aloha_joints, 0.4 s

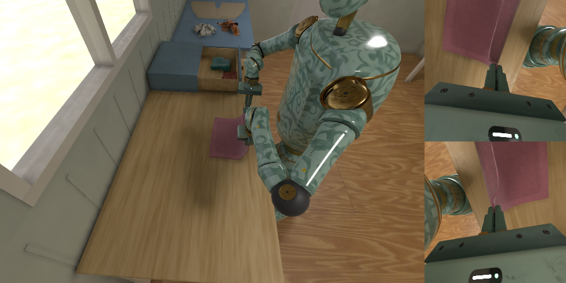R joints 47 40 -66 138 97 -113 36, 288 -94 123, -1 26 -96, 100 -7 -3, 3. L joints 60 55 -78 139 94 -94 24, 294 143 123, 0 -26 -97, -100 -8 2, 3. Torso joints 354. Base. Camera 419 716 813, 3 -63 -77, -100 -8 2
[1.054, 0.952, -1.368, 2.432, 1.633, -1.637, 0.424, 0.02, 0.828, 0.706, -1.148, 2.401, 1.685, -1.977, 0.628, 0.03, 0.354, 0.000, 0.000, 0.000]

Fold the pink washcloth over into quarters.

[1.083, 0.915, -1.355, 2.289, 1.739, -1.619, 0.436, 0.00, 0.845, 0.700, -1.109, 2.262, 1.757, -1.921, 0.619, 0.00, 0.354, 0.000, 0.000, 0.000]
